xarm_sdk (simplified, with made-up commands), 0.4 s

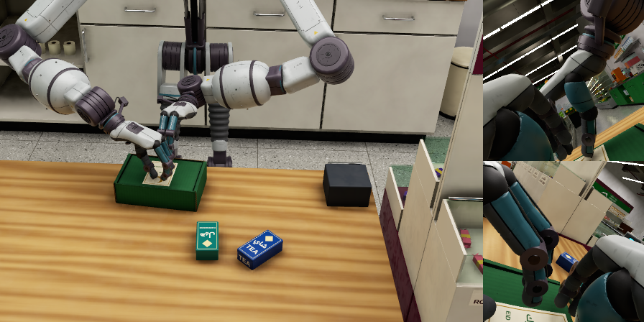R 648 -40 101, 13 33 -93, 46 81 36, 23, tips 15 35 153, 30 78 155, 6 78 154. L 564 -34 116, 74 -12 -66, -66 9 -75, 28, tips 22 -34 153, 30 -82 154, 6 -82 155. Base. Camera 2080 186 1152, -82 0 -58, -2 100 2
right.set_servo_cartesian([647.6, -40.1, 100.8, 159.2, -2.7, 151.4])
right.set_gripper_position(166)
right.move_thumb(15.2, 34.6, 153.4)
right.move_index(29.7, 78.1, 154.7)
right.move_middle(5.7, 78.2, 154.3)
left.set_servo_cartesian([564.3, -34.0, 116.3, -131.6, -1.0, -98.6])
left.set_gripper_position(198)
left.move_thumb(21.6, -34.0, 153.1)
left.move_index(29.5, -82.0, 154.4)
left.move_middle(5.5, -82.2, 154.6)
base.move(0.0, 0.0, 0.0)

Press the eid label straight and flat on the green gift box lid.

right.set_servo_cartesian([662.4, -40.9, 97.1, 159.1, -2.3, 152.0])
right.set_gripper_position(243)
right.move_thumb(13.0, 24.0, 154.7)
right.move_index(29.6, 78.0, 154.2)
right.move_middle(5.8, 78.4, 154.4)
left.set_servo_cartesian([583.3, 43.4, 155.4, -142.4, -2.4, -107.7])
left.set_gripper_position(338)
left.move_thumb(21.6, -22.7, 153.1)
left.move_index(29.5, -93.4, 154.4)
left.move_middle(5.8, -93.6, 154.6)
